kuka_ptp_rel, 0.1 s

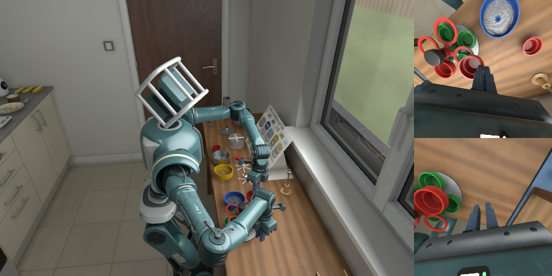R joints 76 73 -87 123 -99 83 -159, 361 -304 115, 0 0 -100, 48 -87 0, 13. L joints 95 3 -101 88 -79 75 38, 390 -86 152, -8 -9 -99, 70 70 -12, 3. Torso joints 412. Base. Camera 105 -1045 1057, 6 85 -53, 100 -9 -3

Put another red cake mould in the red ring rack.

L: PTP_REL {A1 0.04, A2 -0.88, A3 0.04, A4 0.16, A5 -0.07, A6 -0.14, A7 1.04}
L: GRIP(0.1)
